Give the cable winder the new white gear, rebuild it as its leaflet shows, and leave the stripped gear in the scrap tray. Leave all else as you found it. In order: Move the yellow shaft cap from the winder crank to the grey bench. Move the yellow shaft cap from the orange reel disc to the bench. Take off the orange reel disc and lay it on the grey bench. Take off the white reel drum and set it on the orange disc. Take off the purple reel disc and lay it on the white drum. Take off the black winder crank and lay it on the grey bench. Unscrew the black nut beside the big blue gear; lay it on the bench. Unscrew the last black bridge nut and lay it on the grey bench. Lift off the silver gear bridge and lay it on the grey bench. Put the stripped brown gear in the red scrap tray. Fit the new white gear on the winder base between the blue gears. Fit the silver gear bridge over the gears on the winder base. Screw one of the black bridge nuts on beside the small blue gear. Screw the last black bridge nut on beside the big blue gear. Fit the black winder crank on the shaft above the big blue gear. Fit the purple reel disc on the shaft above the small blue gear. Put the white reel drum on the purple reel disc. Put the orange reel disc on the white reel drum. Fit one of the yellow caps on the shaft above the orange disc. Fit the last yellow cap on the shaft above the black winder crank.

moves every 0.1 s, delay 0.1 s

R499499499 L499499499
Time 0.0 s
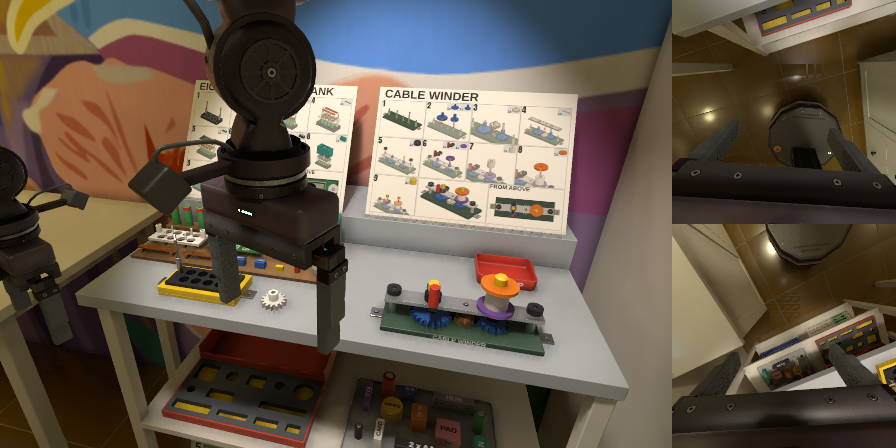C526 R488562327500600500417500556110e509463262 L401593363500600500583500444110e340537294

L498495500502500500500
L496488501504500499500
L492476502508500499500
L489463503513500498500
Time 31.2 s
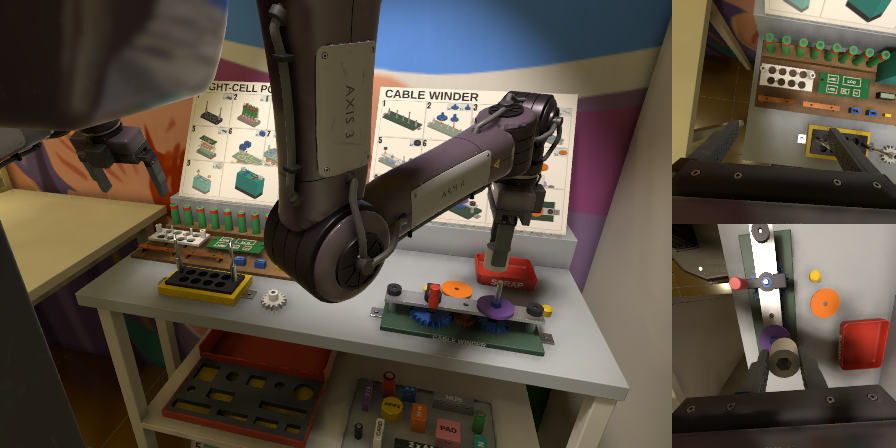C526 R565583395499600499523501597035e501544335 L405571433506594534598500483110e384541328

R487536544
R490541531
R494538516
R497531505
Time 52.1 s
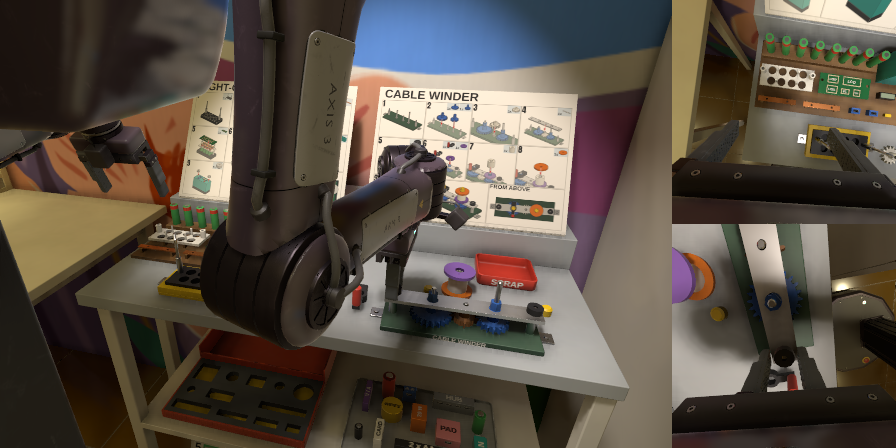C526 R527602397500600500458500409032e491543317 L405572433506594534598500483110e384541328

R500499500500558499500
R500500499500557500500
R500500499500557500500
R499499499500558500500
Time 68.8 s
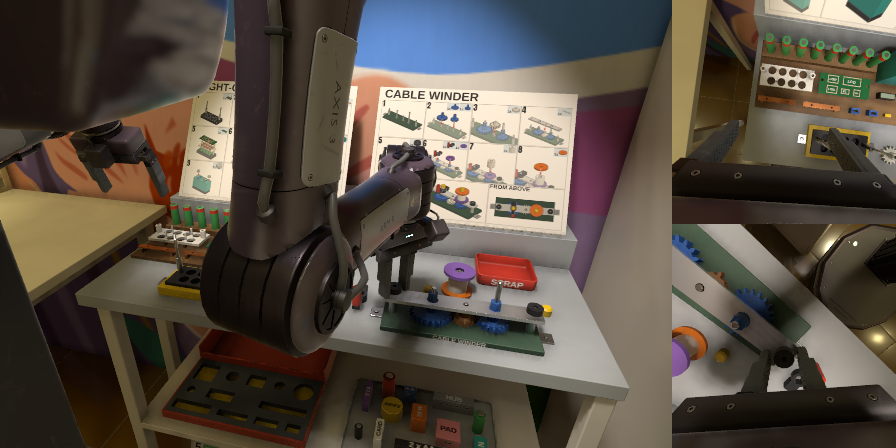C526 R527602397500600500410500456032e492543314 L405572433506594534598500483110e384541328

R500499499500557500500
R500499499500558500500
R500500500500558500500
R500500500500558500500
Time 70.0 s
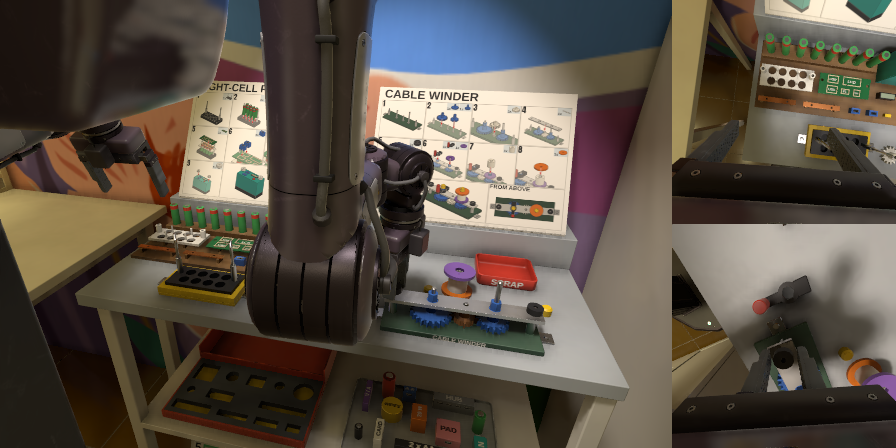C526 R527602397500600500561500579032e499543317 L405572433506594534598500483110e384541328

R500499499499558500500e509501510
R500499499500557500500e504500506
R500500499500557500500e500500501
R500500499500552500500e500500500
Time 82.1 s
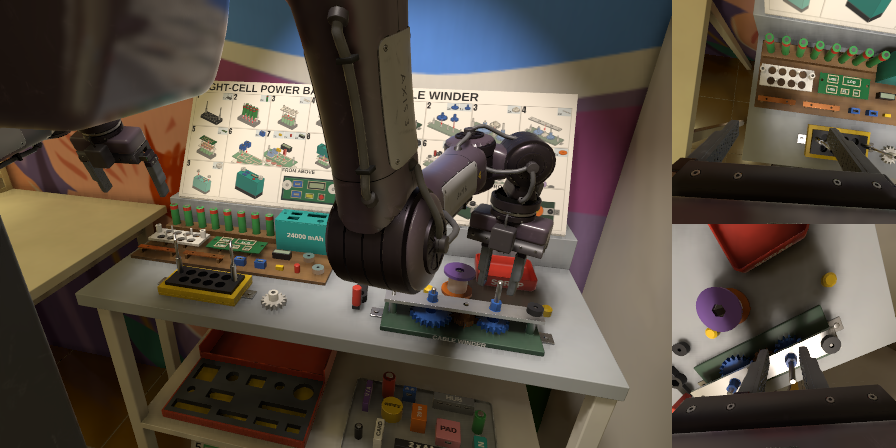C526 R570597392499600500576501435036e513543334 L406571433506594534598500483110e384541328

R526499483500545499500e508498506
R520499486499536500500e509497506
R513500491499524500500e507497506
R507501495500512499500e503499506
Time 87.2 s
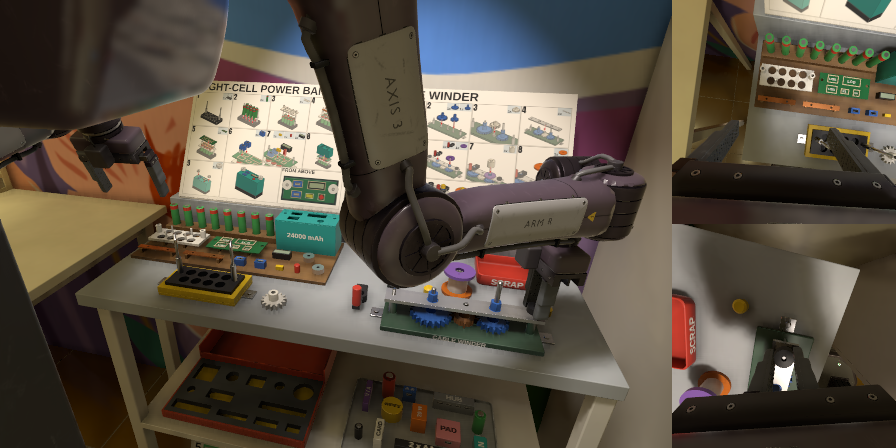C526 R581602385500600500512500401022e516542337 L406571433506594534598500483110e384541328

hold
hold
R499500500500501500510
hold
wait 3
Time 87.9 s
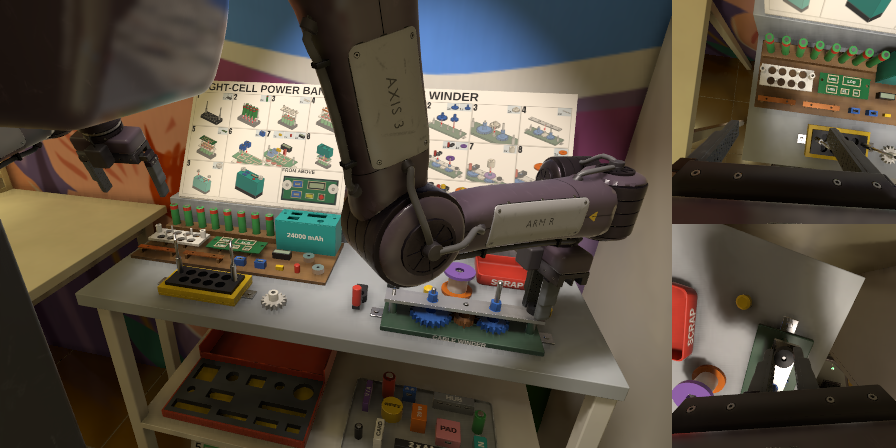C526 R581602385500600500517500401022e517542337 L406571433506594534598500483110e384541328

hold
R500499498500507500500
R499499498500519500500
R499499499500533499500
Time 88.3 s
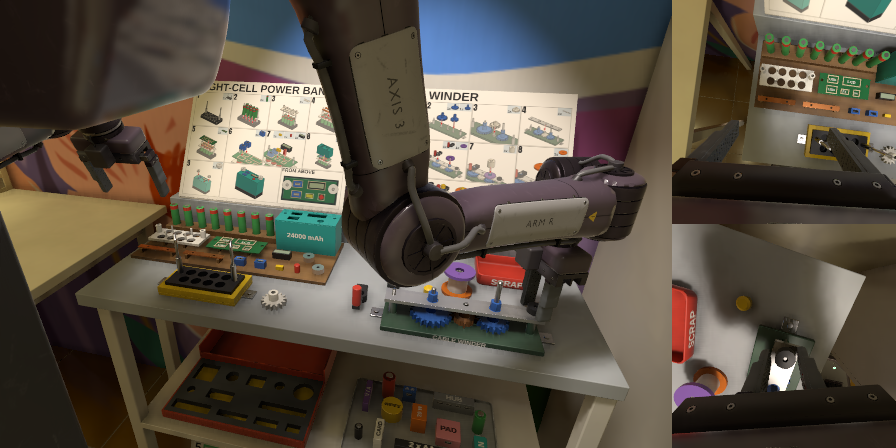C526 R581602385500600500513500401032e517542337 L406571433506594534598500483110e384541328

R499498499500547499500
R499499499500556500500
R499499500500558500500
R499499500500558499500
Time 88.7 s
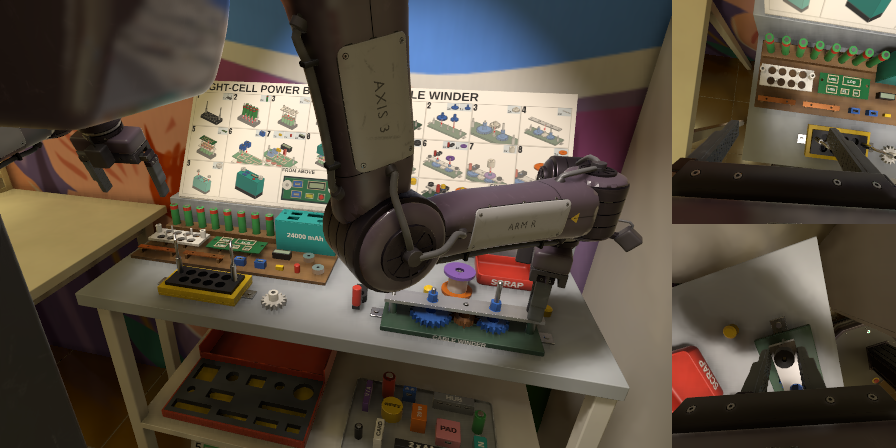C526 R581602385500600500448500415032e512543336 L406571433506594534598500483110e384541328

R499499499500557499500
R499499499500558500500
R499499499501558500500
R499499499500557499500
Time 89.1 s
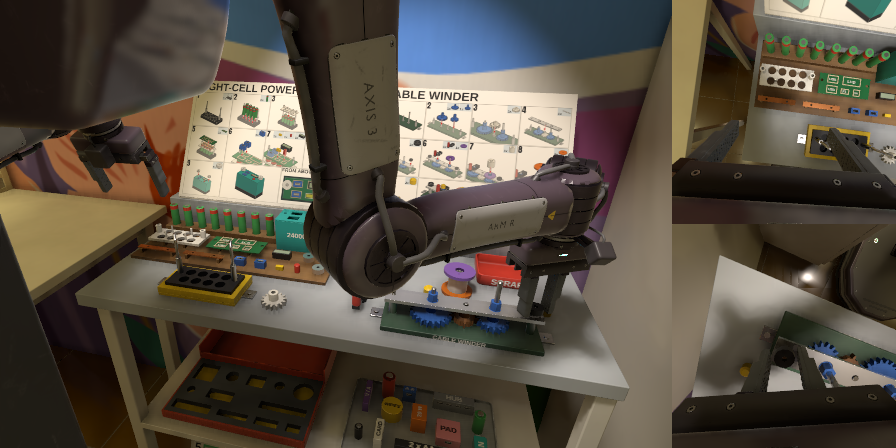C526 R581602385500600500401500488032e508544335 L406571433506594534598500483110e384541328

R499499499500558500500
R499499499500558500500
R499499499500557500500
R500499499500557500500
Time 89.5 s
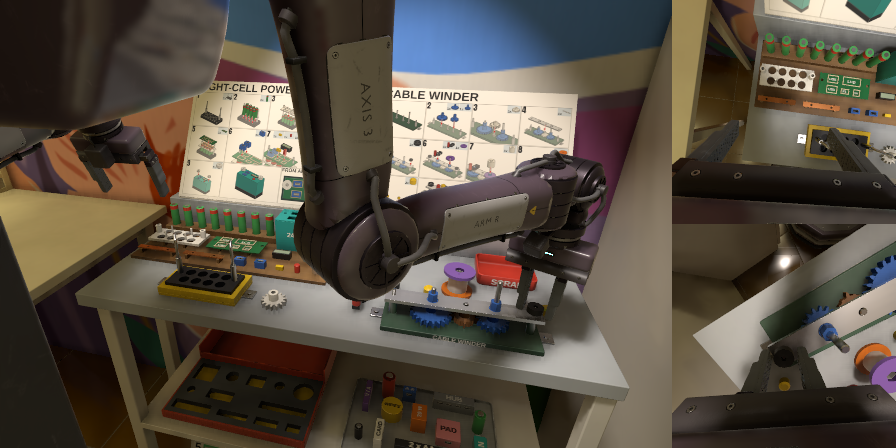C526 R581602385500600500429500570032e506544334 L406571433506594534598500483110e384541328

R500499500500558500500
R499499500500558500500
R499499499500558500500
R499499499500558500500
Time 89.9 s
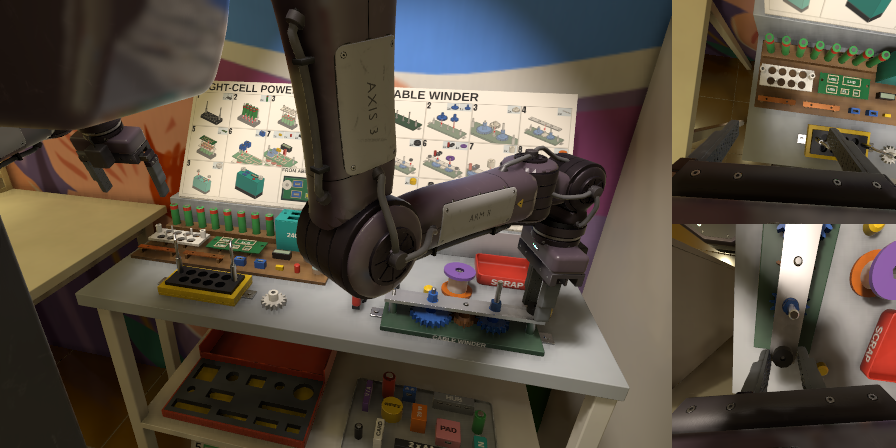C526 R581602385500600500510500600032e507544335 L406571433506594534598500483110e384541328

R500499499500557500500
R500499499500557500500
R499499499500558500500
R499499499500558500500
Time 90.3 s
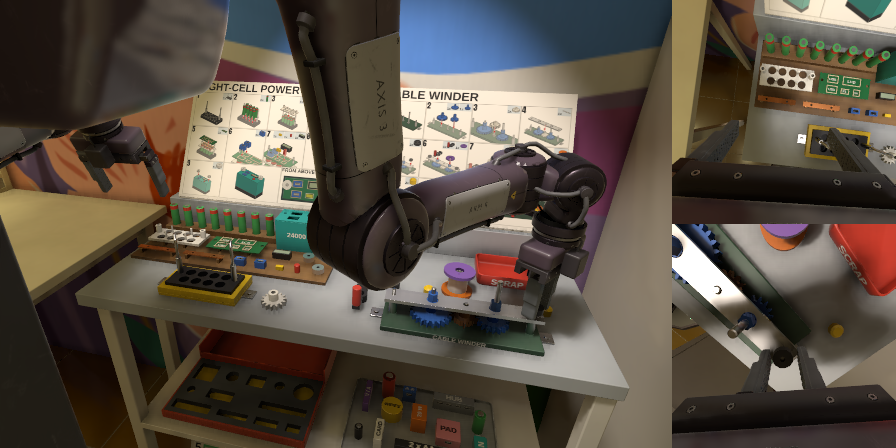C526 R581602385500600501584500555032e509543338 L406571433506594534598500483110e384541328

R499499499499557500500
R499499499499558500500e508498510
R499499499500558500500e503499505
R500499499500558500500e501500502
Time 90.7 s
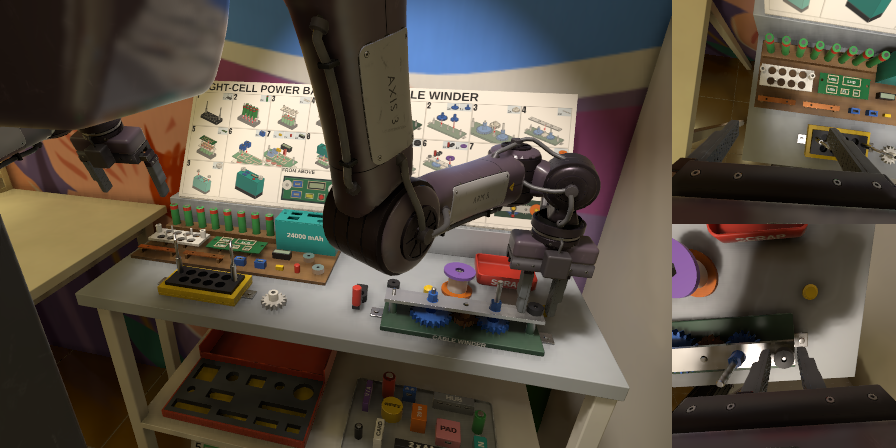C526 R581602385500600500595500468032e513542342 L406572433506594534598500483110e384541328

R500499499500558500500e501500501
R499499499500551500500e501500502
R499499499500539500500e501499502
R499499500500525500500
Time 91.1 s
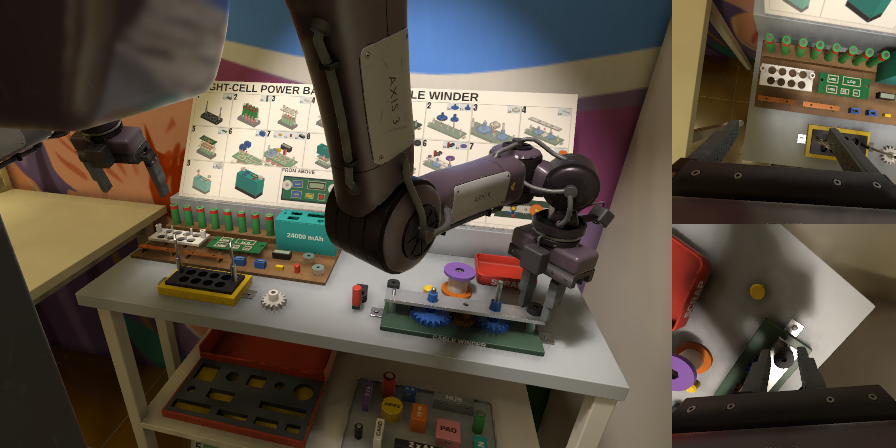C526 R581602384500600500538500408032e513542342 L406571433506594534598500483110e384541328

hold
R499499499500502499500
hold
hold
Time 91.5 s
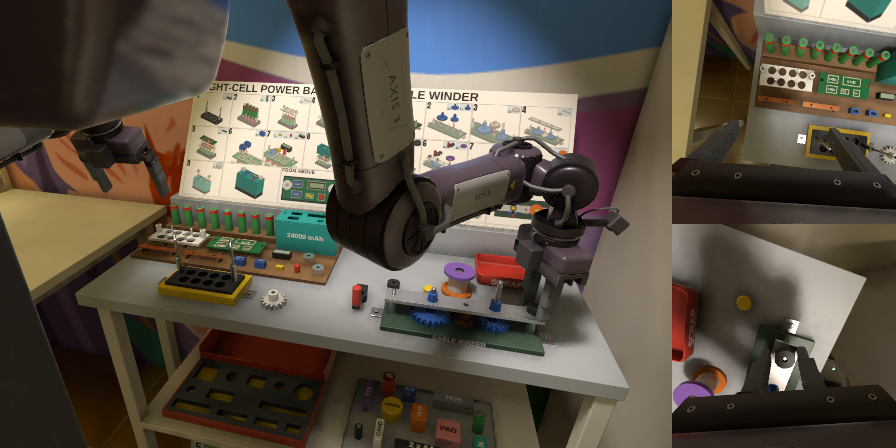C526 R581602385500600500517500401032e513542343 L406571433506594534598500483110e384541328

R499499499500500500468
hold
hold
hold
hold
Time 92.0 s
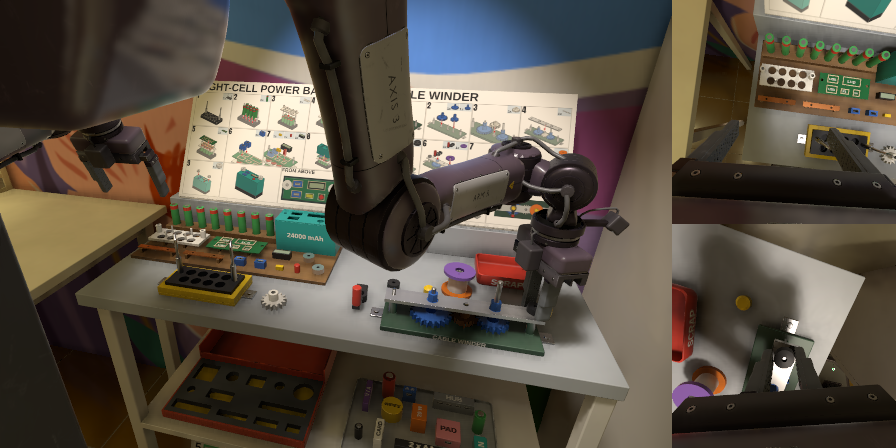C526 R581602384500600500516500401023e513542343 L406571433506594534598500483110e384541328

hold
R499499500500493500500
R499499500500481500500
R499499500500467500500
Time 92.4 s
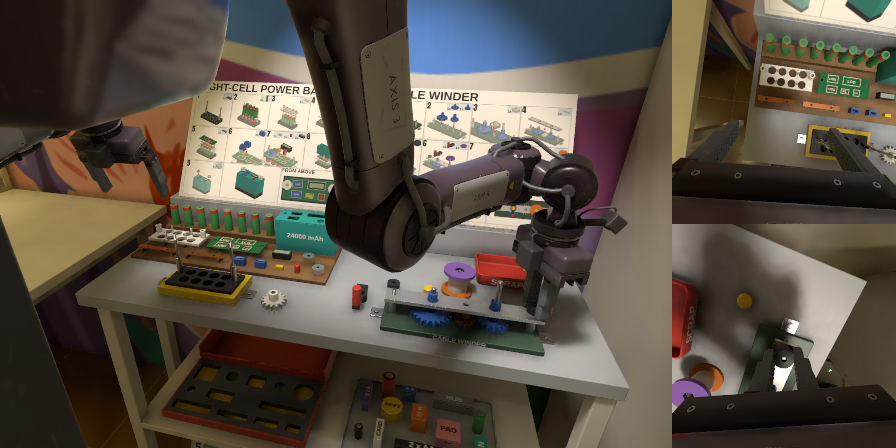C526 R581602384500600500525500403022e513542343 L406571433506594534598500483110e384541328

R499499500500453500500
R499499500500444500500
R499499499500442500500
R499499499500442500500
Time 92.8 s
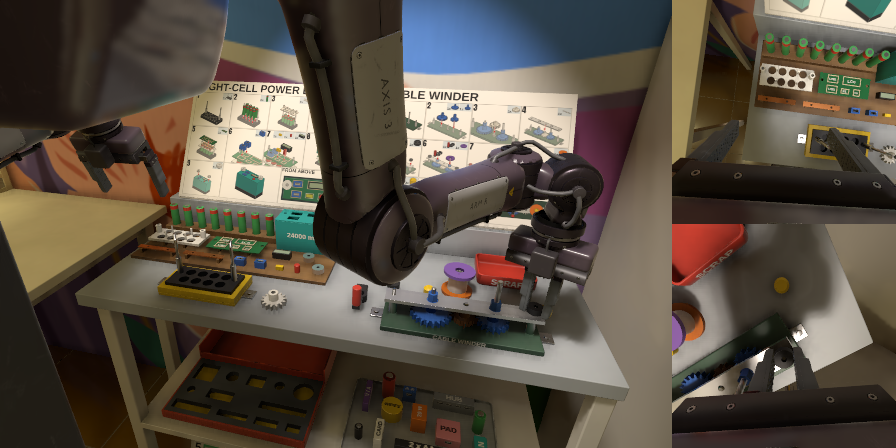C526 R581602385500600500584500446022e511543339 L406571433506594534598500483110e384541328

R499499499500442500500
R500499499500442500500
R500499499500442500500
R500499500500443500500
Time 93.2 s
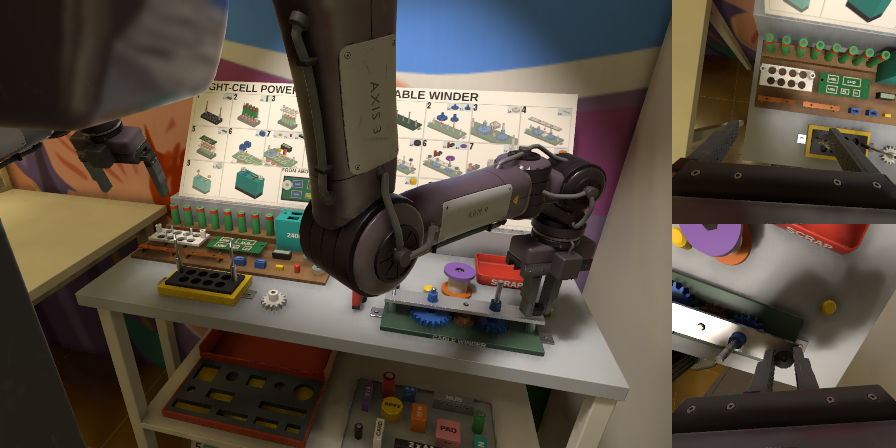C526 R581602385500600500595500532022e508544335 L405571433506594534598500483110e384541328

R500499500500443499500
R500499500500442499500
R500499500500442499500
R500499500500442500500
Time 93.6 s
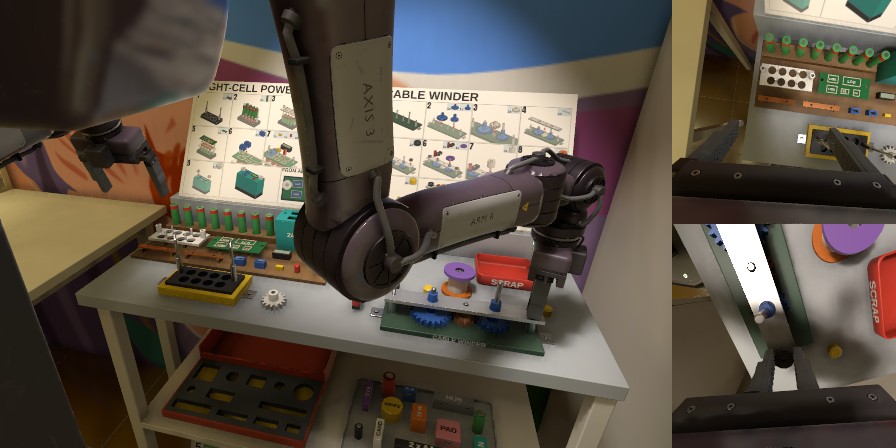C526 R581602385500600500534500594022e506544334 L406571433506594534598500483110e384541328

R500499500500442500500
R500499500500442499500
R500499500500442499500
R500499500500442500500e510499504
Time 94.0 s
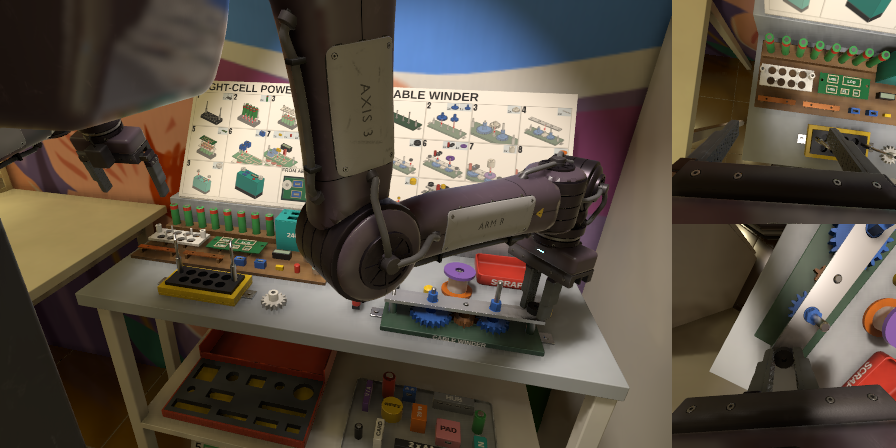C526 R581602384500600500448500585022e506544334 L406571433506594534598500483110e384541328

R500500500500442500500
R500500500500442500500
R500500500500443500500
R500500500500443499500
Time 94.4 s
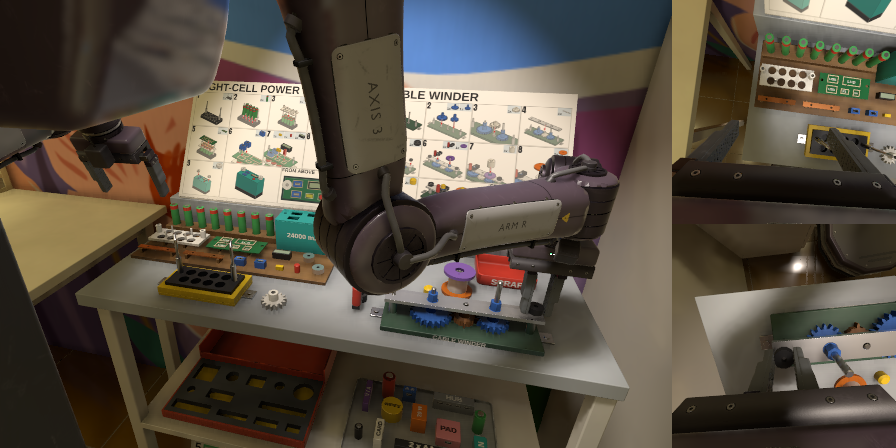C526 R581602384500600500401500512022e510543336 L406571433506594534598500483110e384541328

R500500500500442500500
R500500500500442500500
R499500500500442500500e509498500
R499500500500442500500e502500499
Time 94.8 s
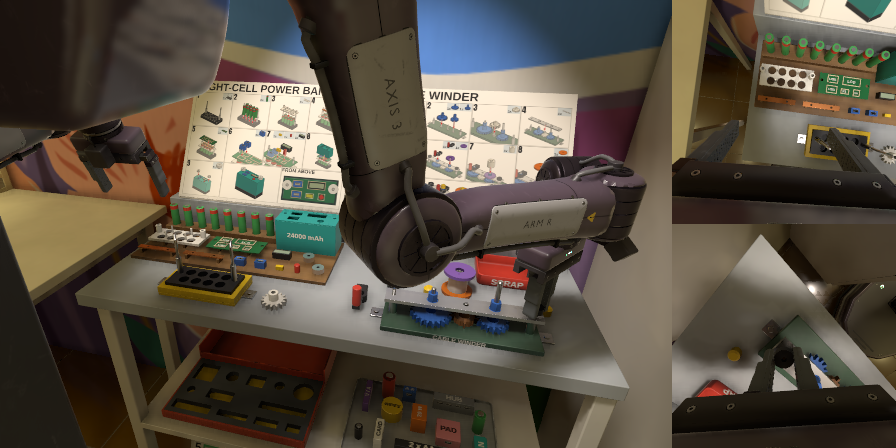C526 R581602384500600500428500430022e516542337 L406571433506594534598500483110e384541328

R499500500500442500500e501500499
R499500500500449500500e501500499
R499500500500461500500e500500499
R499500500500475500500
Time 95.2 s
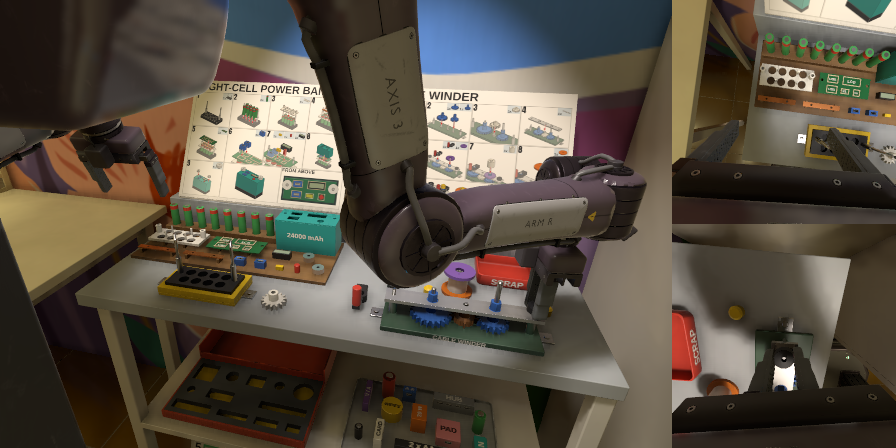C526 R581602384500600500501500400022e517542337 L406571433506594534598500483110e384541328

R499500500500489500500
hold
hold
R499500500500501500510
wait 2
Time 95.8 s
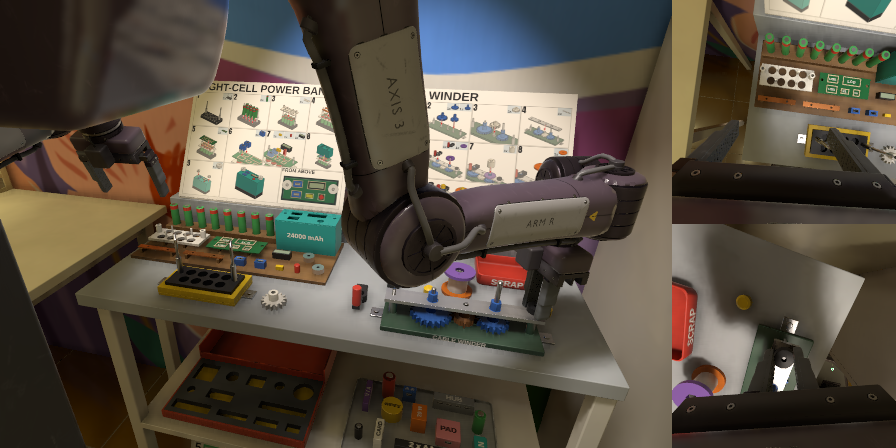C526 R581602385500600500517500402022e517542337 L406571433506594534598500483110e384541328

hold
hold
hold
R499499498500507500500
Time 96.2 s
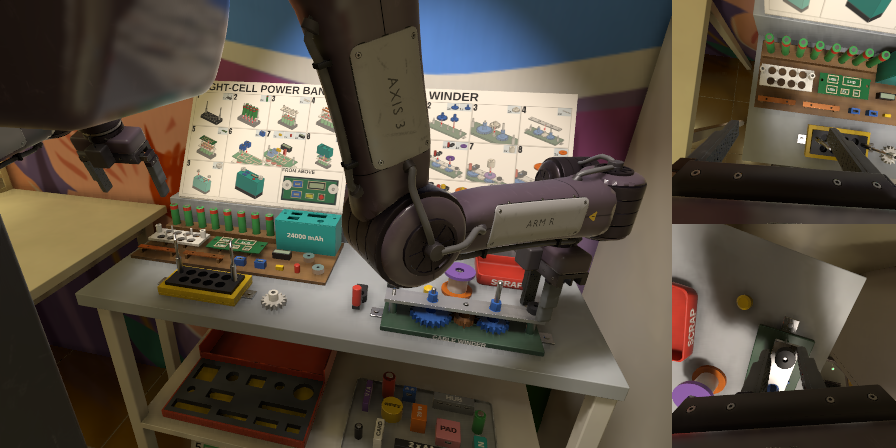C526 R581602385500600500517500401032e517542337 L406572433506594534598500483110e384541328

R499498498500519500500
R499498499501533500500
R499499500501547500500
R499500499500556500500
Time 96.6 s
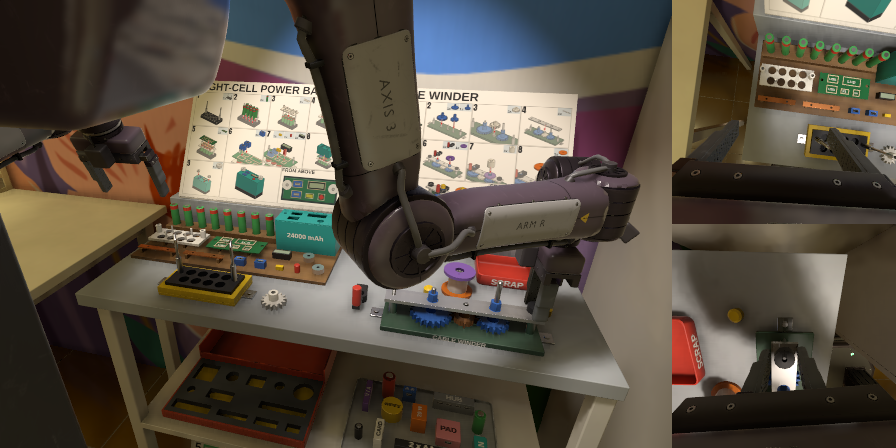C526 R581602385500600501479500402032e514542337 L406571433506594534598500483110e384541328

R499499499499558500500
R499498500500558499500
R499499499500558499500
R499500499500557500500
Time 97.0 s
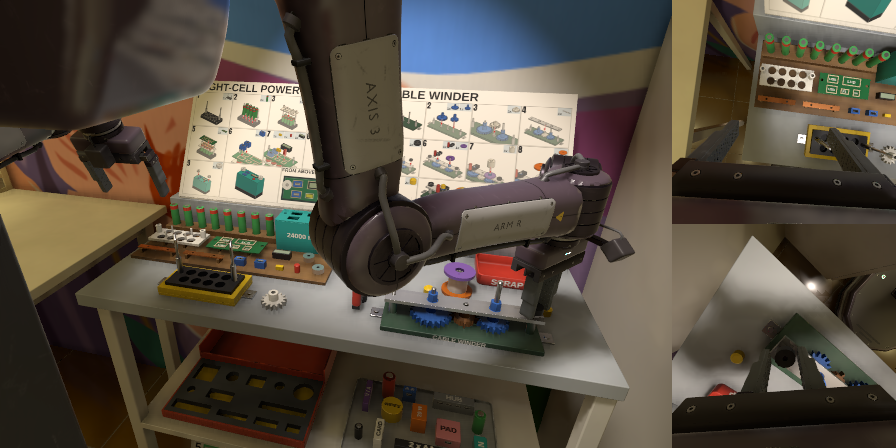C526 R581602385500600500410500456032e509543336 L406571433506594534598500483110e384541328

R500499499500557500500
R499499499500558500500
R499499499500558500500
R499499500500558500500
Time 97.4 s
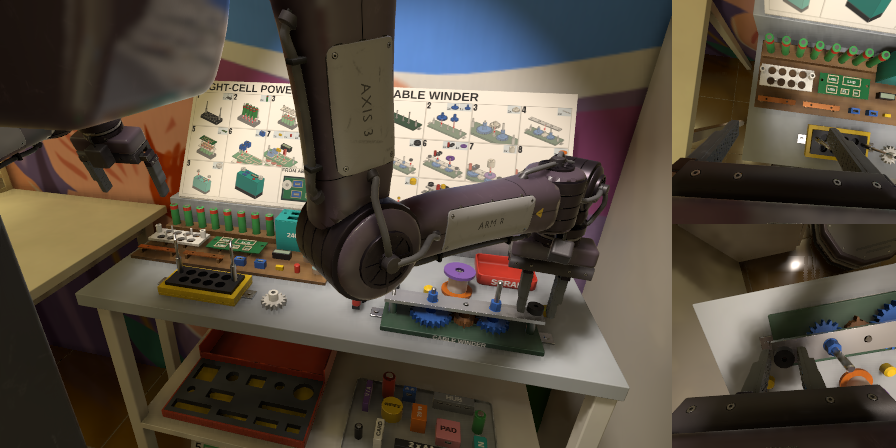C526 R581602385500600500409500542032e506544334 L406571433506594534598500483110e384541328

R499499499500558500500
R499499499500558500500
R499499499500557500500
R500499499500557500500
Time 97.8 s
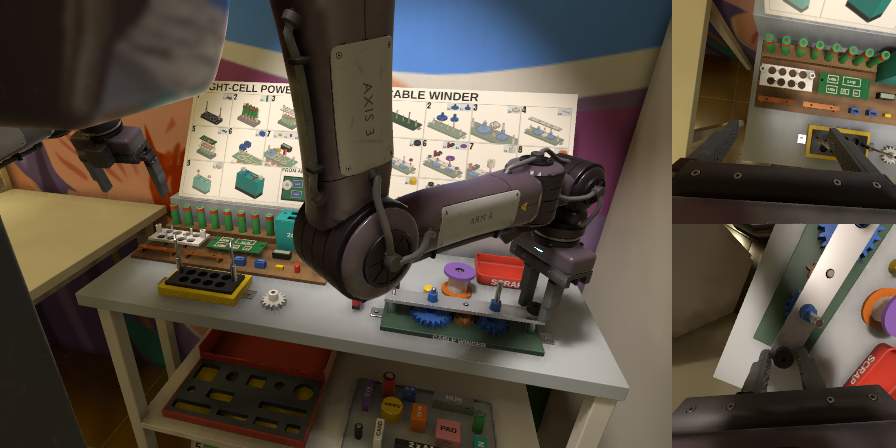C526 R581602385500600500477500597032e506544334 L406571433506594534598500483110e384541328

R500499499500558500500
R499499500500558500500
R499499500500558500500
R500499499500558500500
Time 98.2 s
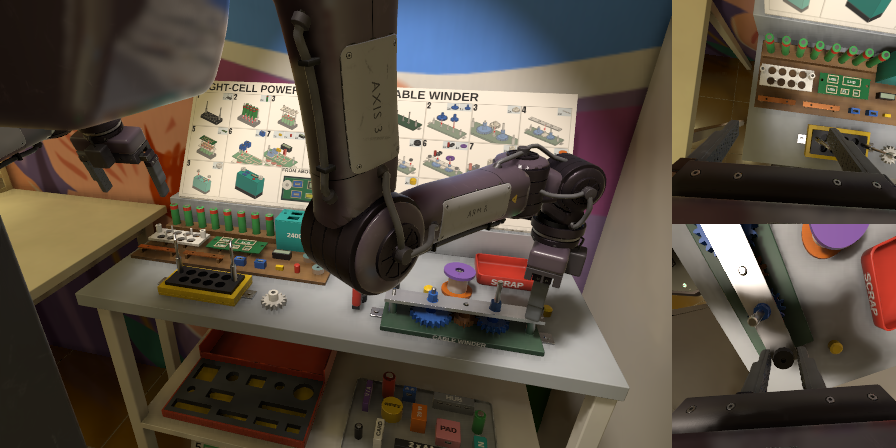C526 R581602385500600501561500579032e508544336 L406571433506594534598500483110e384541328

R500499499500558500500
R499499499499557500500
R499499499499557500500
R499499499500558500500e506498511
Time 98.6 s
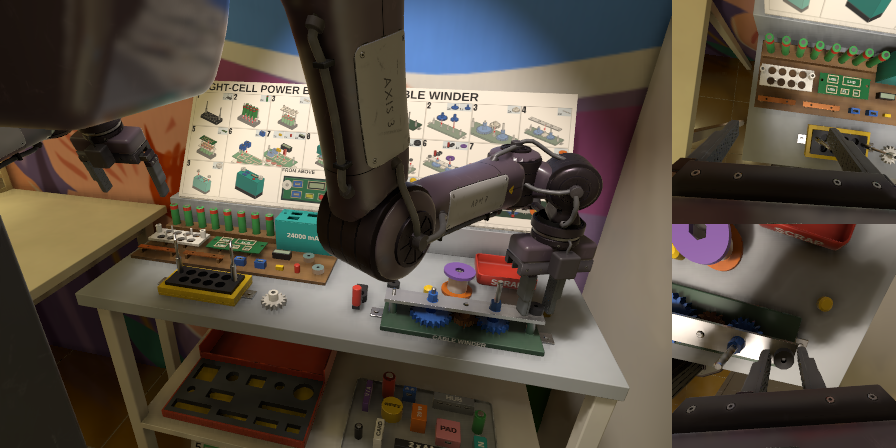C526 R581602385500600500600500501032e511543340 L406571433506594534598500483110e384541328

R499499499500558500500e503499506
R499499499500558500500e502500501
R499499499500558500500e501500501
R500499499500551500500e501499502
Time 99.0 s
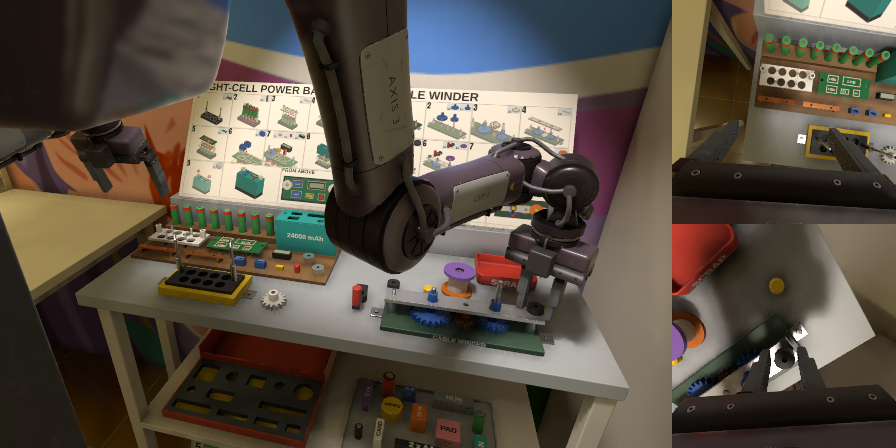C526 R581602385500600500563500423032e513542342 L406572433506594534598500483110e384541328

R500499499500539500500e501499502
R499499499500525500500
hold
R499499500500502499500
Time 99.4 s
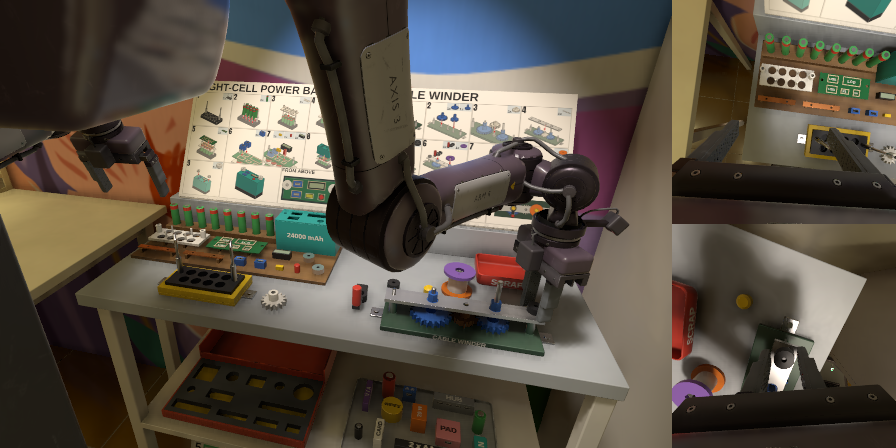C526 R581602385500600500517500401032e513542343 L406571433506594534598500483110e384541328

R499499499
hold
R499499499500499500468
hold
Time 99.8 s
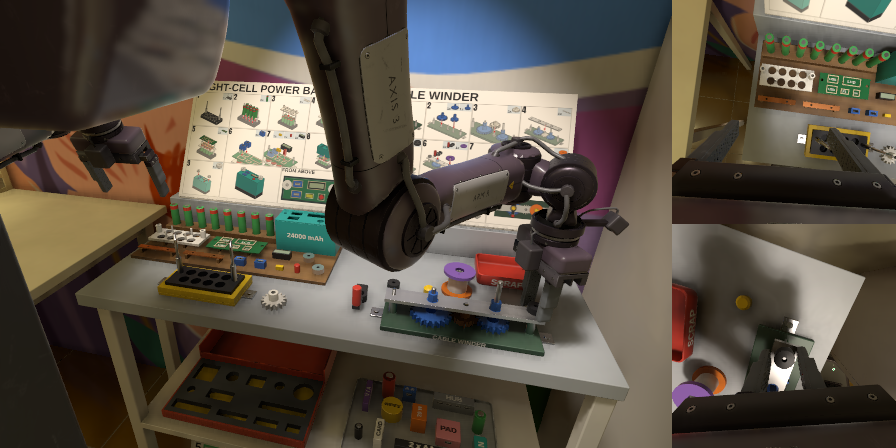C526 R581602385501600500517500401032e513542343 L406571433506594534598500483110e384541328

hold
hold
hold
hold
R499499500500494500500
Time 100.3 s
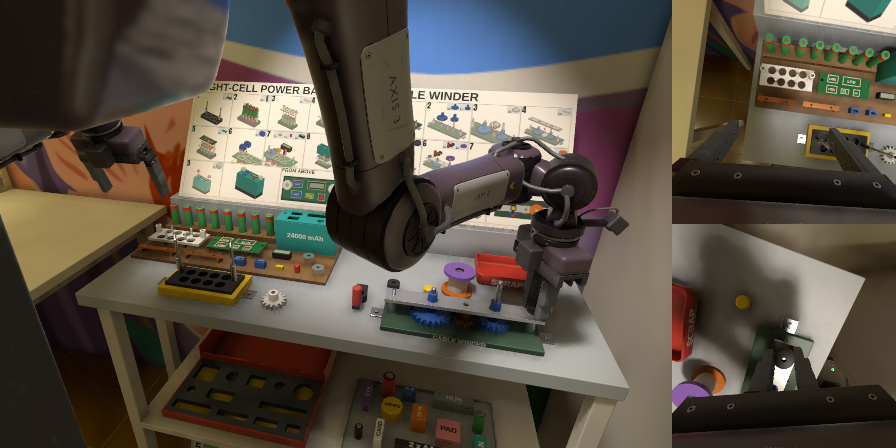C526 R581602384500600500517500401022e513542343 L406571433506594534598500483110e384541328

R499499500500482500500
R499499500500467500500
R499499500500452500500
R499499500500444500500
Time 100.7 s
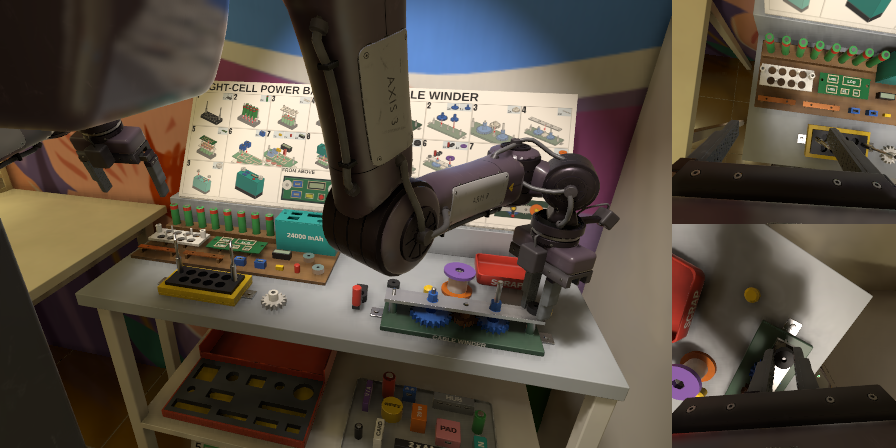C526 R581602385500600500544500410022e512542341 L406571433506594534598500483110e384541328

R499499499500443500500
R499499499500442500500
R499499499500442500500
R500499499500443500500
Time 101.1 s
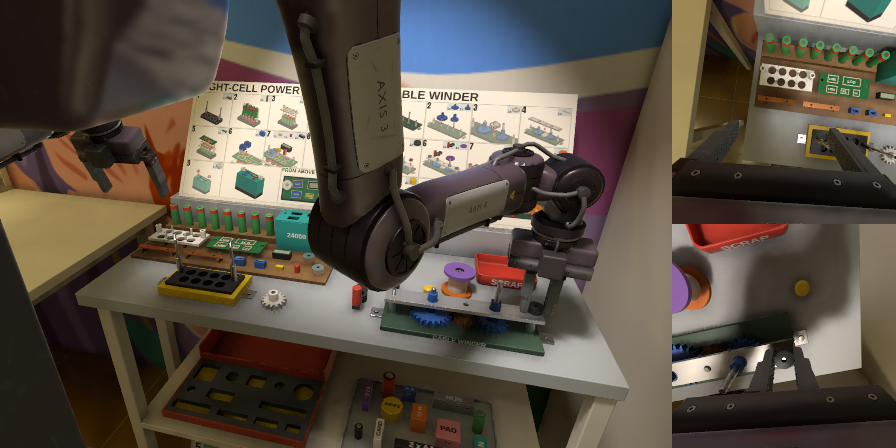C526 R581602385500600500597500477022e509543337 L406571433506594534598500483110e384541328

R500499500500443500500
R500499500500442500500
R500499500500442500500
R500499500500442500500
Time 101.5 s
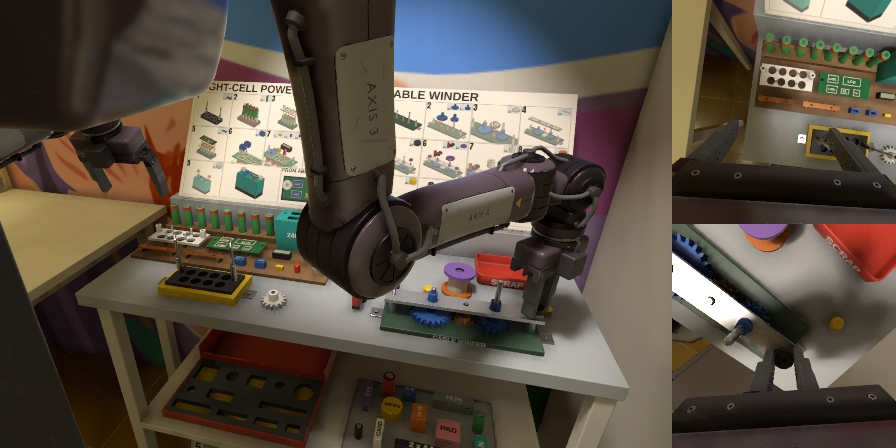C526 R581602385500600500579500561022e507544335 L405571433506594534598500483110e384541328

R500499500500442500500
R500499500500442499500
R500499500500443499500
R500499500500442500500
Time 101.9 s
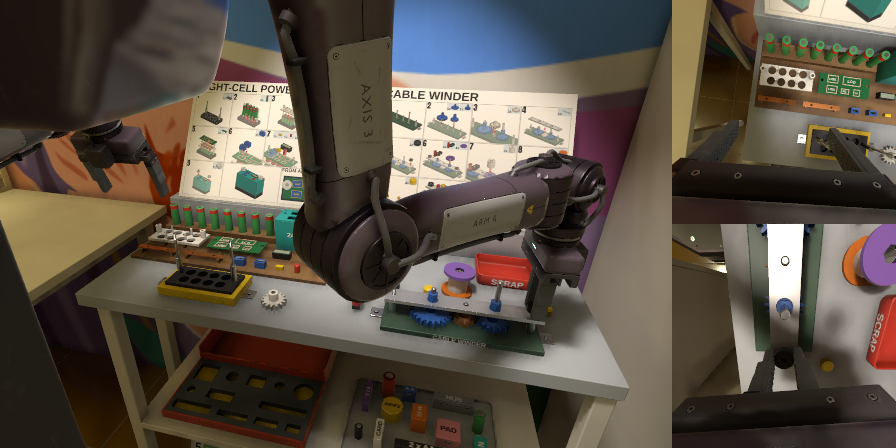C526 R581602384500600500501500600022e506544334 L406571433506594534598500483110e384541328

R500499500500442500500
R500499500500442500500e510498504
R500499500500442500500
R500499500500442499500
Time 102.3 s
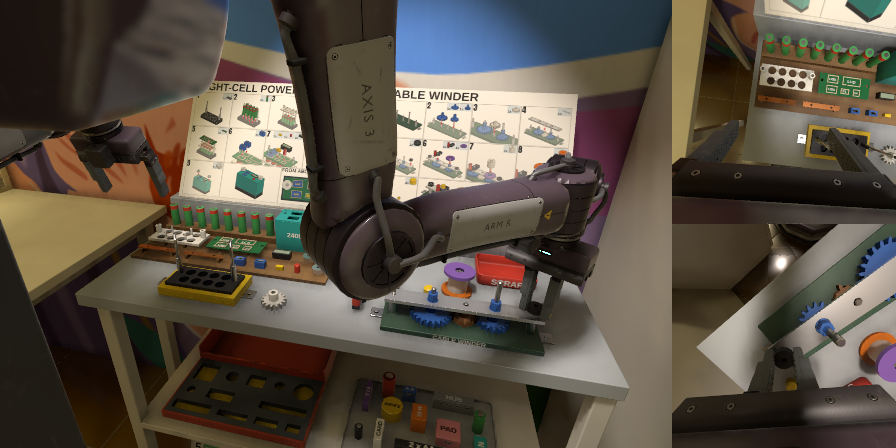C526 R581602384500600500423500563022e508544335 L406571433506594534598500483110e384541328

R500499500500442499500
R500500500500443500500
R500500500500442500500
R500500500500442499500
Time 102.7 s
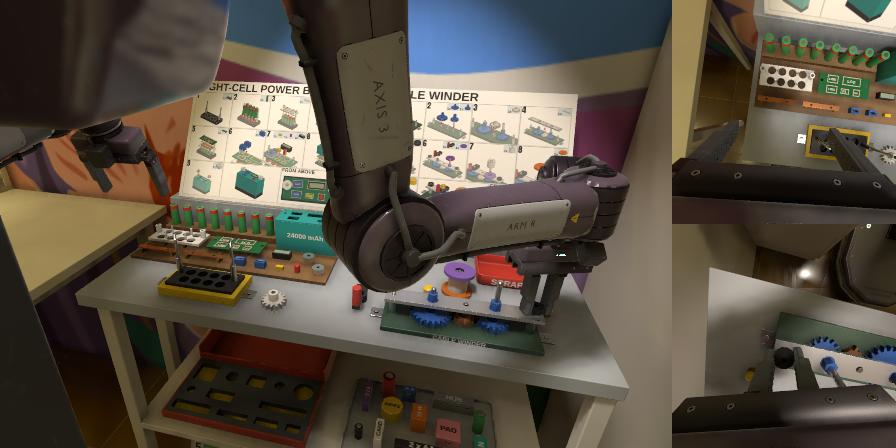C526 R581602384500600500402500480022e513543337 L406571433506594534598500483110e384541328

R499500500500442500500e508499500
R499500500500442500500e502500500
R499500500501442500500e501501499
R499500500500449500500e501500500
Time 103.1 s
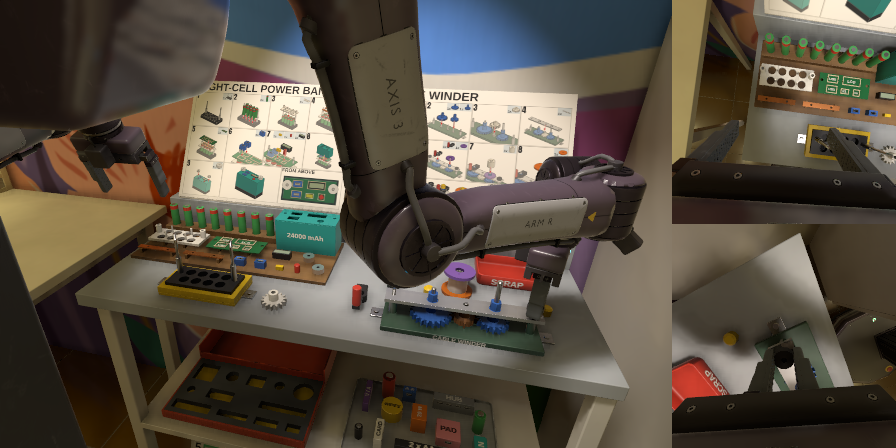C526 R581602384500600500455500411022e517542337 L406572433506594534598500483110e384541328

R499500500500461500500e500500499
R499500500500475500500
hold
hold
